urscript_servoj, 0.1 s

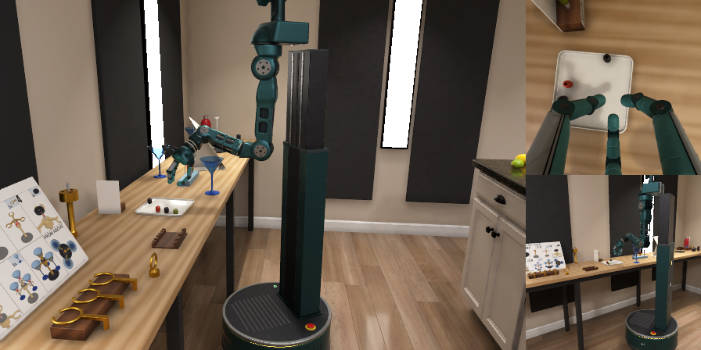R joints 32 -5 114 43 -72 107, 447 -130 105, 37 -13 -92, -78 -58 -24, 28, tips 0 -22 152, 19 11 152, -20 11 152. Torso joints 754. Base. Camera 775 1612 593, -38 -89 -25, -92 39 1
servoj([0.5600, -0.0786, 1.9915, 0.7535, -1.2606, 1.8657])
rq_move(207)
set_thumb([0.000, -0.022, 0.152])
set_index([0.019, 0.011, 0.152])
set_middle([-0.020, 0.011, 0.152])
set_torso([0.754])
set_base([0.000, 0.000, 0.0000])

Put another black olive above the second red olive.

servoj([0.4091, -0.0793, 1.9175, 0.7870, -1.1755, 1.8278])
set_index([0.018, 0.011, 0.152])
set_middle([-0.019, 0.011, 0.152])
